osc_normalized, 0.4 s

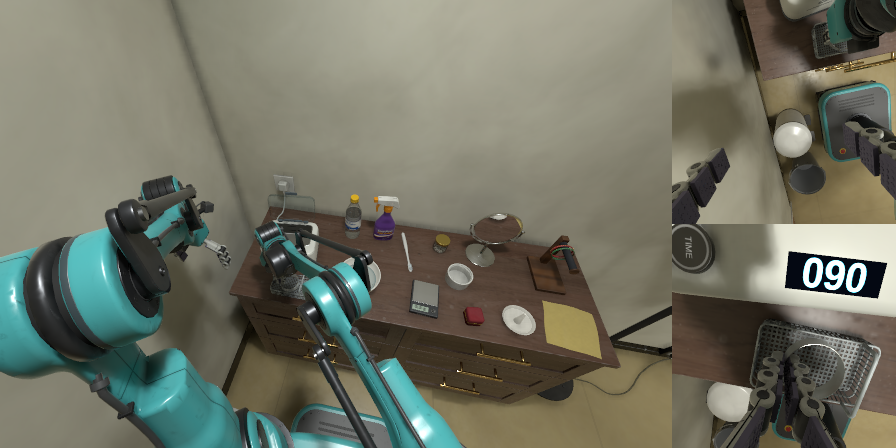R 533 313 48, 0 0 -100, 0 -100 0, 2. L 414 453 294, 0 0 -100, 0 -100 0, 116. Camera 52 19 967, 64 12 -76, 19 -98 0

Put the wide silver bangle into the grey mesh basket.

[0.000, 0.005, -0.091, 0.000, 0.000, 0.000, 1.00, 0.000, 0.000, 0.000, 0.000, 0.000, 0.000, -1.00]
